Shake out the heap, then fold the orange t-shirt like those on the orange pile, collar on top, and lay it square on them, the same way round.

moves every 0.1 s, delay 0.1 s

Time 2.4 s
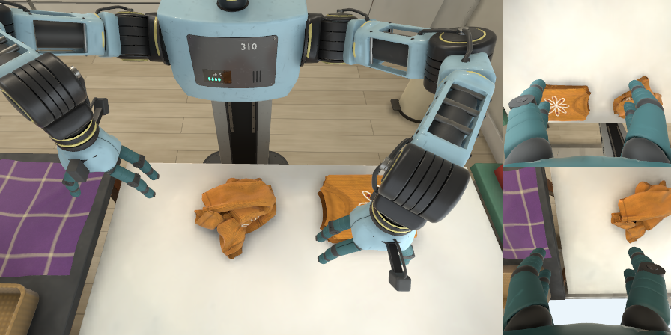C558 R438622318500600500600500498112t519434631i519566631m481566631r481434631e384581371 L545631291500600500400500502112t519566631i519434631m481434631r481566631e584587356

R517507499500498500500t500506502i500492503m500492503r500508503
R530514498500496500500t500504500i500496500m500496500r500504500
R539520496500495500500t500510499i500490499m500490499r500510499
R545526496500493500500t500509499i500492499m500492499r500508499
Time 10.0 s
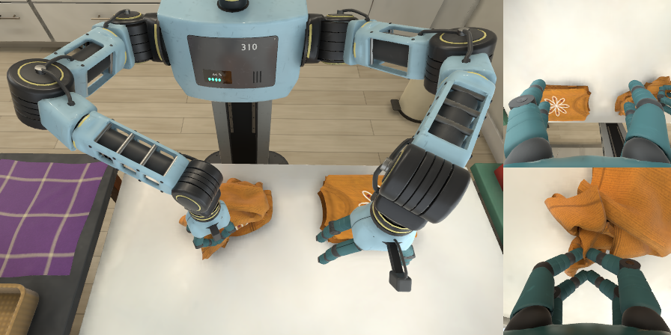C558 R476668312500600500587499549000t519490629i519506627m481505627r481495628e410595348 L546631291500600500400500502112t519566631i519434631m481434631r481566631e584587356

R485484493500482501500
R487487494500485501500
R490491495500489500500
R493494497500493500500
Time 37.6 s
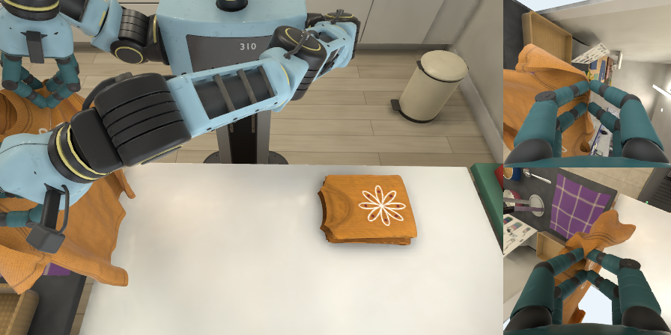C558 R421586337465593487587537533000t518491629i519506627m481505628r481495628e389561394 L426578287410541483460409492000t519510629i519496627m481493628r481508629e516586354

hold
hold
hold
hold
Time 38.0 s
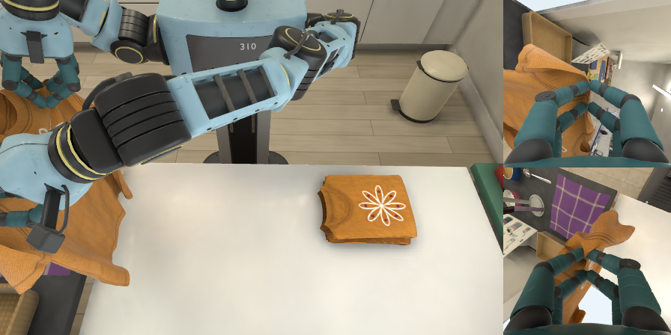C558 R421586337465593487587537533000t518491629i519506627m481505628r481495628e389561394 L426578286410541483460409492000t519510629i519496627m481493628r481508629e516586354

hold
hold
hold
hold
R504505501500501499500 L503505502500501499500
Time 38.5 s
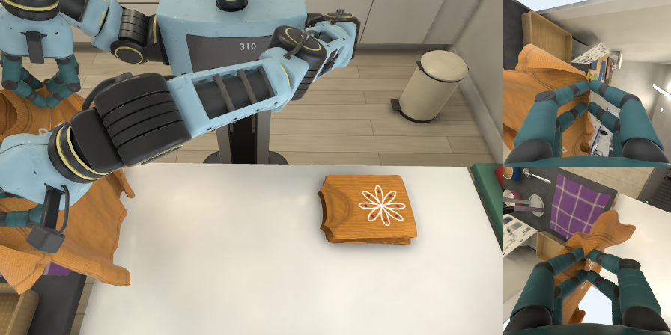C558 R421586337465593487587537533000t518491629i519506627m481505628r481495628e389561394 L426578286410541483460409492000t519510629i519496627m481493628r481508629e516586354

R507512501500502498500 L505512502500502498500
R512522501501503496500e495508490 L508522501500503497500
R516530501502504495500e494510487 L512530501501504496500
R522535500502504494500 L516536500501504494500
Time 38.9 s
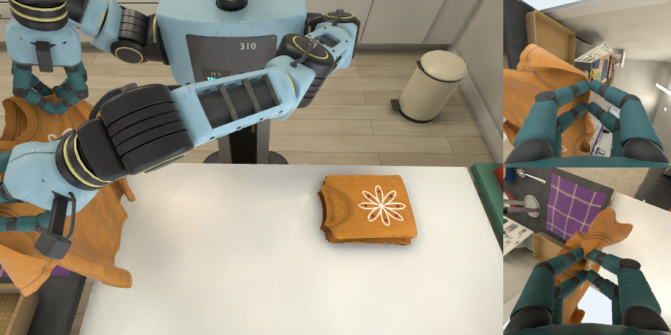C558 R424592337468594489589534531000t518491629i519506627m481505628r481495628e387563392 L428584286411544486457410493000t519510629i519496627m481493628r481508629e521590350

R525537501502503495500 L519537501501503493500
R529537502502503496500 L523537502501503492500
R531536502501502497500 L527536502501502492500
R534535501 L531535501501502491500
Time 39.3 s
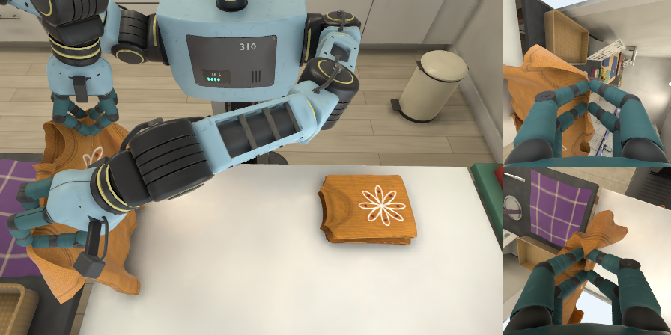C558 R433605337472596492591529528000t518491629i519506627m481505628r481495628e388564387 L434598286415551489449414494000t519510629i519496627m481493628r481508629e532595344

R535534501500501498500 L534534500501502491500
R537534501500501498500 L535533501501502491500
R537534501501502497500 L536533501501502491500
R537533501 L536533501501502491500
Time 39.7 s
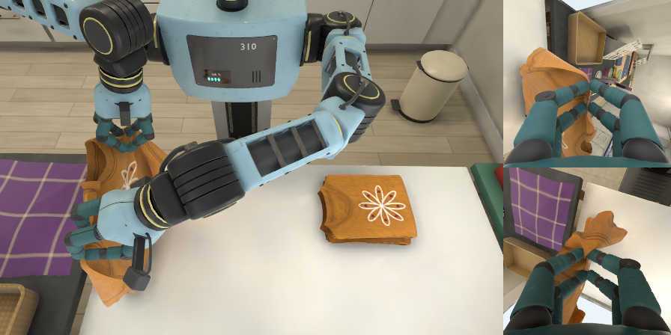C558 R445617337474596493592527527000t518491629i519506627m481505628r481495628e395562381 L446609286420560491440420494000t519510629i519496627m481493628r481508629e543600341

R536533500 L535533501501502491500
R536533500500501498500e527498480 L535533500501503491500
R536534500e529499480 L534533500501503490500
R536535501500500497500e529501479 L534533500501503490500
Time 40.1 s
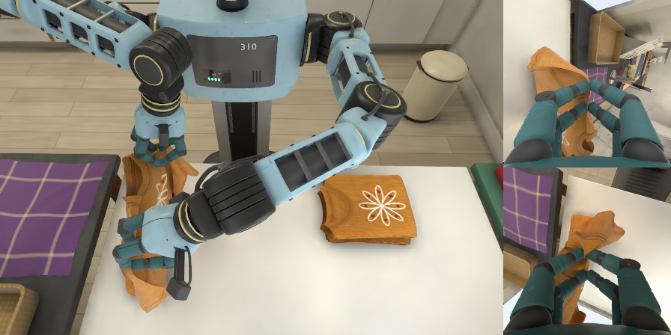C558 R457629336475597494593526525000t518491629i519506627m481505628r481495628e404562374 L458621286427568494432427495000t519510629i519496627m481493628r481508629e552603340

R536534501e531503479 L534533501501503490500
R535534501500500497500e534502481 L534533501501503490500
R536534500e536504482 L534533500501503490500
R536533500500501498500 L535532500500504490500
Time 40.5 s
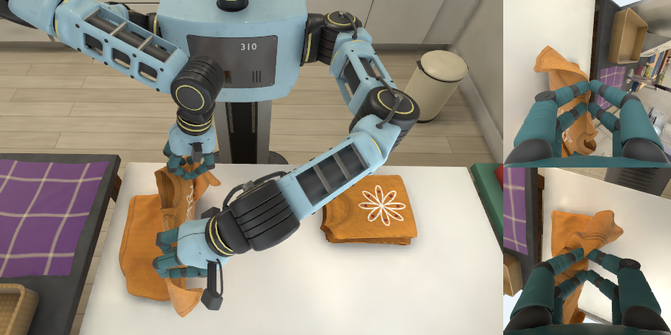C558 R469641336477597494594524525000t518491629i519506627m481505628r481495628e415562367 L469633285435576497424435497000t519510629i519496627m481493628r481508629e558606341

R536533500500501498500 L535532500500504490500
R536532500 L535532501500503490500
R536531500500500497500 L535532500501503490500
R537530500500499496500 L535531501501502491500
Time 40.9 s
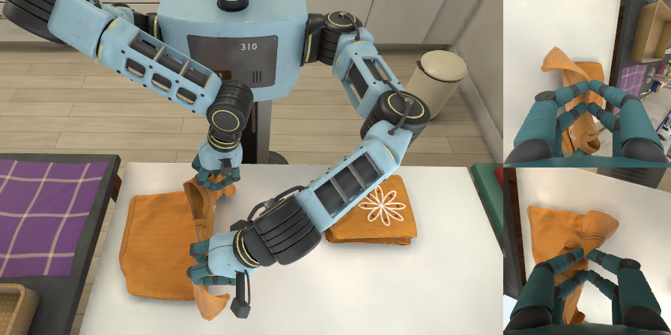C558 R482652336478597495594522524000t518491629i519506627m481505628r481495628e428566361 L482644285444583499417444500000t519510629i519496627m481493628r481508629e564609342

R537529500500499496500 L535531500500502491500
R537528500501499496500 L536530500500501491500
R537527500501499496500 L537529501500500491500
R538526500501499495500 L537529501500500491500
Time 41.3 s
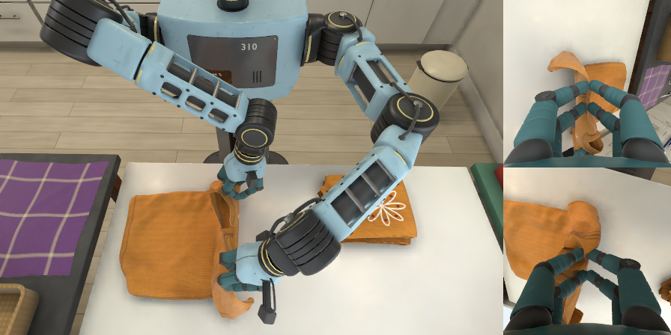C558 R494662336482598496595518526000t518491629i519506627m481505628r481495628e439572356 L494655285452588500412452501000t519510629i519496627m481493628r481508629e570612343

R538525499500499495500 L537529501500500492500
R538525499500498495500e527528490 L537529500500500492500
R538524499500498495500 L538529500500500492500
R537523500500498495500 L536527500500500492500
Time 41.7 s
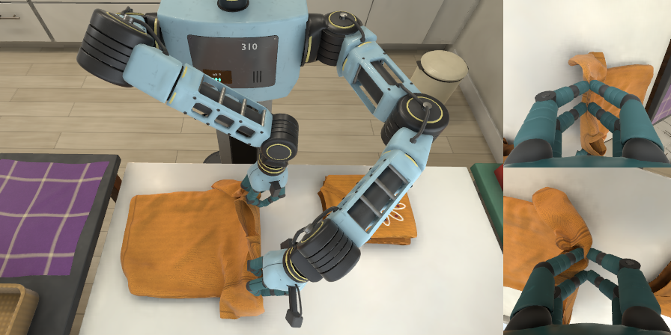C558 R508671335487599497595513527000t518491629i519506627m481505628r481495628e449581353 L508666285460592500408460501000t519510629i519496627m481493628r481508629e576615345

R534520500500499496500 L534524500500500492500
R528516500500499496500 L527519501500500493500
R521511499 L520514501500500495500
R512506499 L511508501
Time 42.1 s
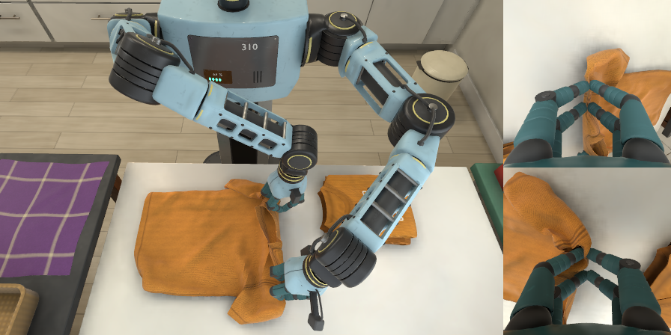C558 R518677335491600498595510528000t519491629i519506627m481505628r481495628e456588353 L518673284468595500405468501000t519510629i519496627m481493628r481508629e579616347

hold
L501500501500500499500
hold
hold
hold
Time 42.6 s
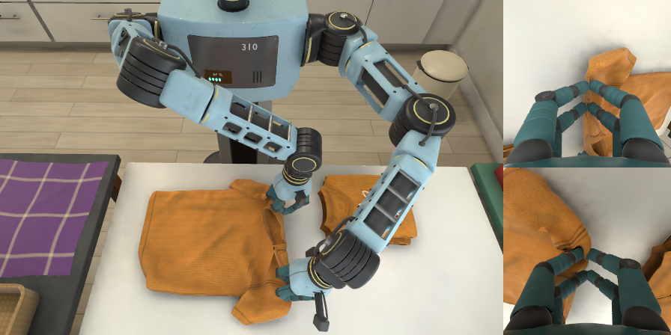C558 R520678335491600497595509528000t519491629i519506627m481505628r481495628e458589353 L520674284469595500405469501000t519510629i519496627m481493628r481508629e579617347

hold
hold
R498499501 L497500501
hold
L497500501
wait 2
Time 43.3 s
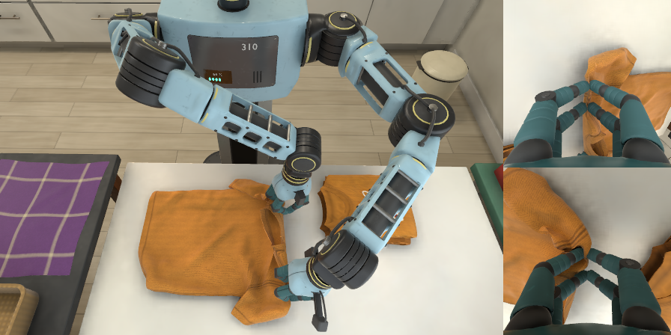C558 R519678335492600497595509528000t519491629i519506627m481505628r481495628e457589353 L519674284469595500405469501000t519510629i519496627m481493628r481508629e579617347

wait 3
R499500501 L501500500499500502500
R499501501 L503501500499500504500
R500503502 L505503500500500507500
R501504502e500509496 L507505500500500510500
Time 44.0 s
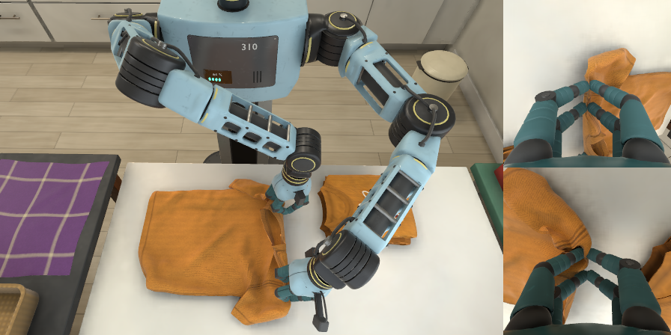C558 R519678335492600497595509528000t519491629i519506627m481505628r481495628e457589353 L519675284466594500406466501000t519510629i519496627m481493628r481508629e581618348

R502504502e499511495 L509506500500500512500
R502504502e499512495 L510507500500500513500
R502505502 L510507500500500514500
R501505501 L510507500500500514500
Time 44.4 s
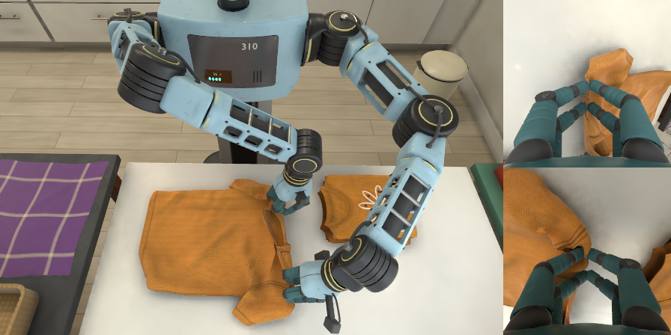C558 R520680335491600497595509528000t519491629i519506627m481505628r481495628e457592351 L522677284454589500411454501000t519510629i519496627m481493628r481508629e585622351

R501505502 L510507500500500514500
R501504501 L509507500500500513500
R501503502 L507505500500500511500
R501502501e500507498 L505504500500500508500r500472482
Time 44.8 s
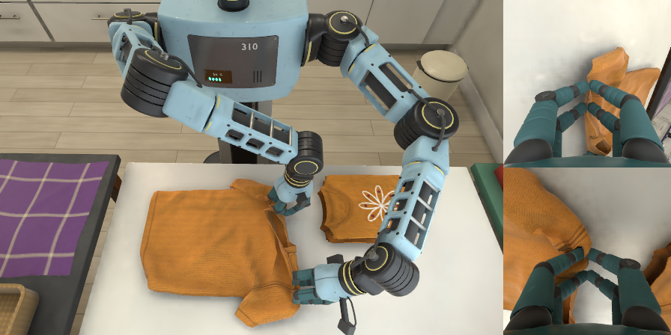C558 R521682335491600497595509528000t519491629i519506627m481505628r481495628e458594351 L526679283440580501420440501000t519510629i519496627m481494628r481508629e587626354

hold
hold
hold
hold
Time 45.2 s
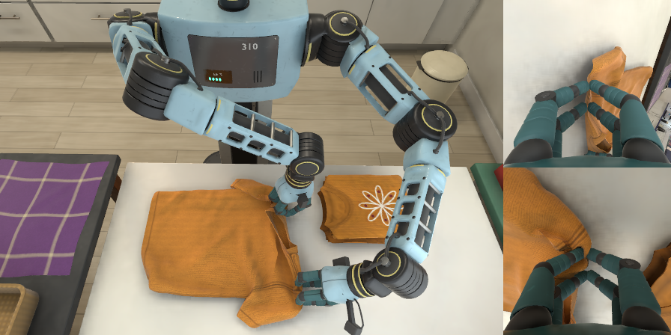C558 R521682335491600497595509528000t519491629i519506627m481505628r481495628e458595351 L527680283436577501423436500000t519510629i519496627m481494628r481508629e588627354

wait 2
R501500502t500518491m500477485r500523485 L500498501i500523486
R502500502t500511495i500485492m500485492r500515492 L501497501t499489495i500514493m500516491r500481490
R504499503t500499500i500501500m500501500r500499500 L503496501t499501500i500497500m500499499r500498498
R504498503t500491502i500512503m500513503r500487503 L504495501t499509502i500486504m500488503r500510502
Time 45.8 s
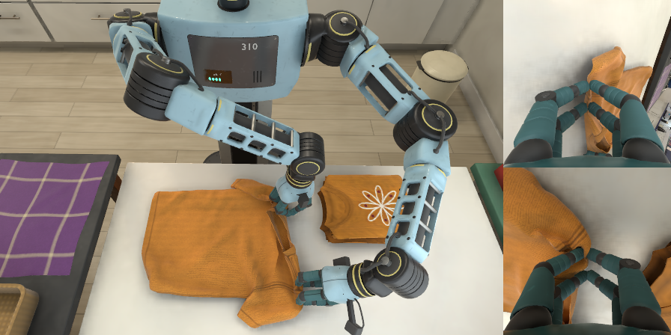C558 R522682336491600497595509528000t518490629i519506628m481506628r481494628e459595351 L527680283436577501423436500000t519510629i519495627m481494628r481508630e588627354

R504498502t500488502i500517504m500515503r500483503 L504495501t499514502i500480504m500482503r500516502
R504498502t500488502i500516504r500484503 L503495501t500513502i500482503m500481503r500517502
Rt500494501i500508502m500508501r500492501 Lt500507501i500490501m500490501r500510501
Rt500499500 Lt500502500i500497500m500497500r500503500
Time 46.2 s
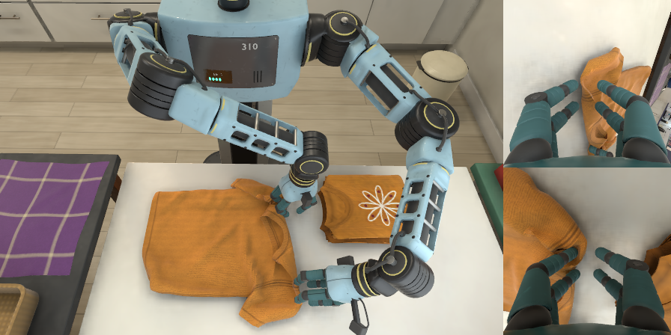C558 R524682336491600497595509528027t518478631i519521631m481519631r481479631e460596352 L529678283436577501423436500030t518523631i519477631m481476631r481523631e589627355

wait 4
R499499501 L500498501
R500496500501499499500 L503496501500499499500
R502493500501499498500m500501500 L508493501500499498500
R504488500501499496500 L513488501501499496500
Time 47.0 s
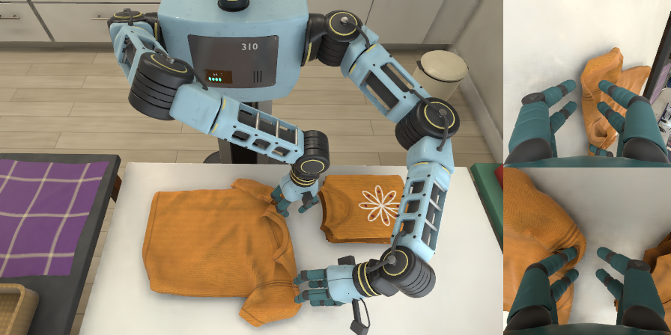C558 R524681336492600498595508529027t518479631i519522632m481521631r481479631e460595352 L529678283436577500423436500030t518523631i519477631m481477631r481523631e589626355

R505483500501498495500t500499500r500499500 L517483501501498494500t500501500i500499500m500499500r500501500
R504479500502497494500 L516478501502497493500
R502477500502497495500i500501500 L512475502502496491500
R500476499501496496500 L507472502503494490500e501479497
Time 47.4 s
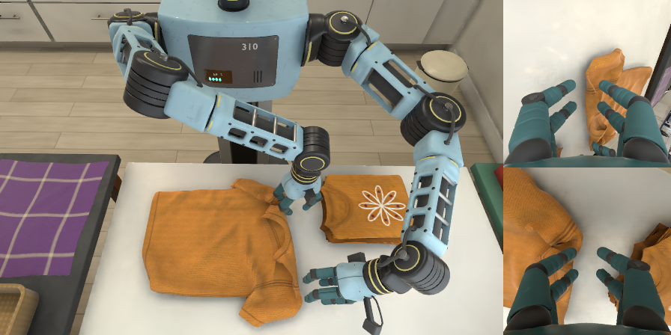C558 R526676336498600499595502531028t518478631i519522632m481522631r481478631e457593351 L535672283441581500419441497032t518524631i519476631m481476631r481524631e591622356

R499475499500496498500m500501500r500499500 L504470503504493489500
R498474500500496499500 L501468503504492488500
R497474500500496500500 L500467503504492488500
R496474499500496500500 L499468503504492488500
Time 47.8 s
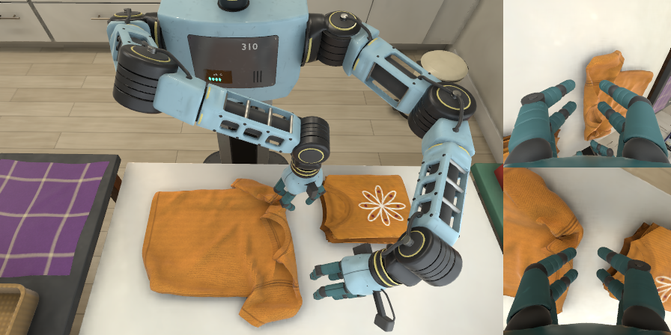C558 R526667335500600500593500536029t518478631i519522632m481523631r481477631e454589351 L537662284452588499413453488032t518524631i519476631m481476631r481524631e591614355

R496476499500497500500t500499500 L500469503504492489500t500501500i500499500m500499500r500501500
R496480499500497500500 L499474503504494491500
R496485500 L499479502503495493500
R497491501
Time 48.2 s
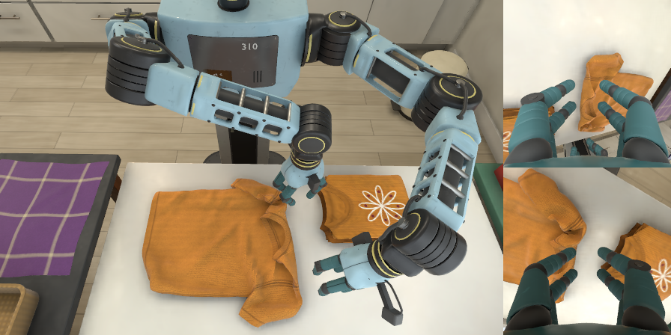C558 R525660335500600500592500539029t518477631i519522632m481523631r481477631e452586352 L537653284463593500409464478034t518525631i519475631m481475631r481525631e589609353

L499494501
hold
hold
hold
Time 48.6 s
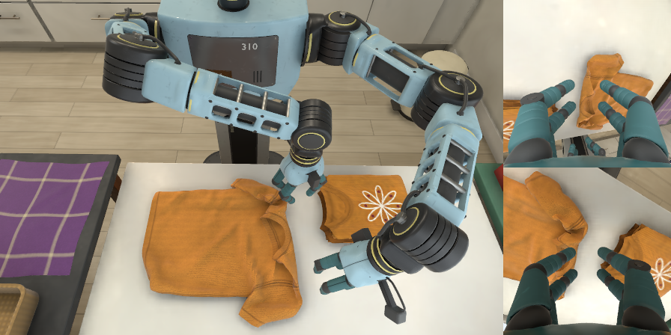C558 R525658335500600500592500540030t518477631i519522632m481523631r481477631e452586352 L537651284466594500409467476034t518525631i519475631m481475631r481525631e588608353

R494500502501497499500
R489500503502494498500t500501500
R482501504503490497500
R476502505504487496500
R473504506505484496500
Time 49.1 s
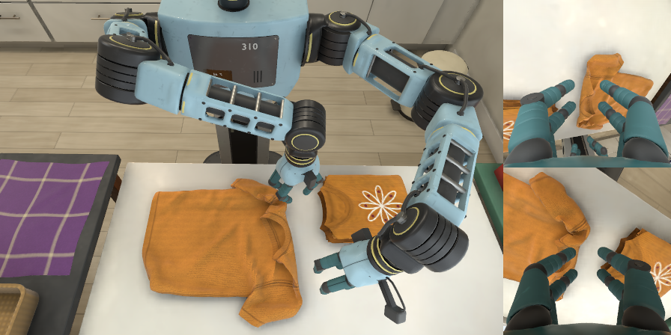C558 R521658335502600502588497547029t518477631i519522632m481523631r481477631e445586350 L537651284466594500409467476034t518525631i519475631m481475631r481525631e588608353

R472506506506482495500m500499500r500501500
R473509506506481495500
R475511506507481495500t500501500i500498499m500498500r500502500
R478512506507481495500i500499499m500499500r500501500
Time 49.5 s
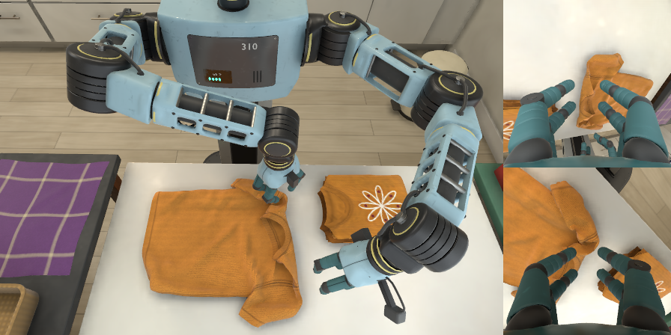C558 R512661337507599510576488564029t518478631i519522632m481522631r481478631e434589347 L537651284466594500409467476034t518525631i519475631m481475631r481525631e589608353

R480513506507481495500i500498500m500498500r500501500
R483515505506481495500i500500501m500500501
R485518505506482494500i500501500m500501500
R488523507505483494500m500501500
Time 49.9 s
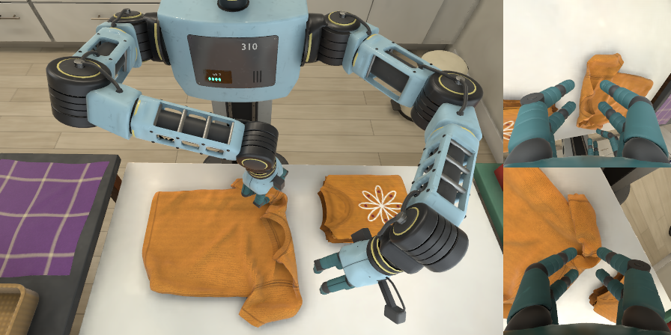C558 R506666339510598520559478578026t518479631i519521631m481521631r481479631e427595345 L537651284466594500409467476034t518525631i519475631m481475631r481525631e589608353

R490528509505486494500i500500499m500500499
R493530510504489495500i500499500m500499500
R496529510503492496500
R500523509501495498500
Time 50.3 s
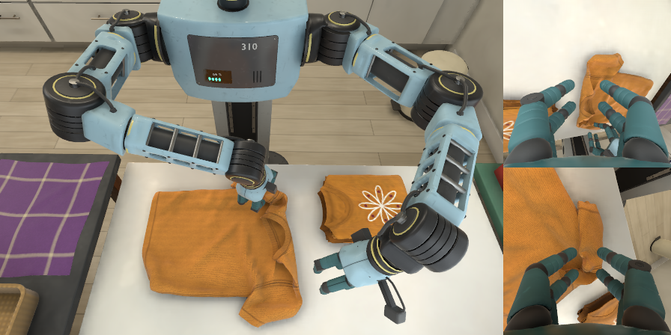C558 R503675342513595527544470585027t518479631i519521631m481521631r481479631e424602344 L537651284466594500409467476034t518525631i519475631m481475631r481525631e589608353

R501517508
R501510506
hold
hold
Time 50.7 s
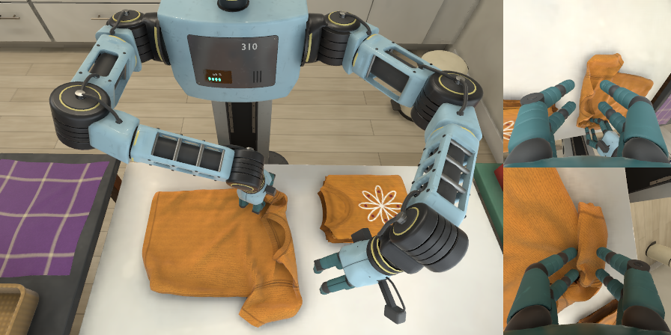C558 R503681344513595528541469586026t518479631i519521631m481521631r481479631e425605343 L537651284466594500409467476034t518525631i519475631m481475631r481525631e589608353

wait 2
Rt500501500i500499500m500499500
Rt500506498i500491497m500491497r500509497
R500499501t500511496i500483494m500482494r500517494
Rt500514495i500478491m500478491r500522491
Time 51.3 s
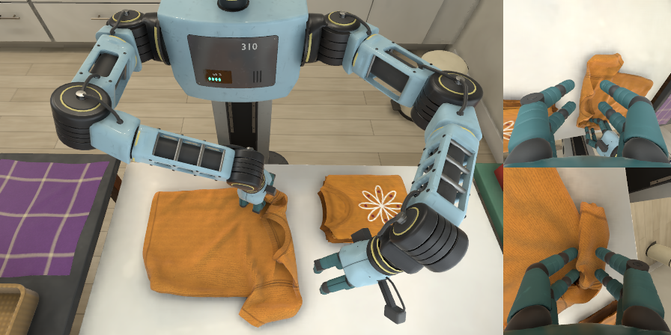C558 R503681344513595528541469586014t518484629i519514629m481514629r481485629e425605343 L537651284466594500409467476034t518525631i519475631m481475631r481525631e589608353

Rt500513495i500480491m500480491r500520491
R499499501t500513495i500482491m500481490r500519491
Rt500513494i500482490m500479488r500521489
Rt500515493i500479488m500477486r500523487
R499499501i500478487m500475485r500524486
Rt500515493
hold
Rt500516493
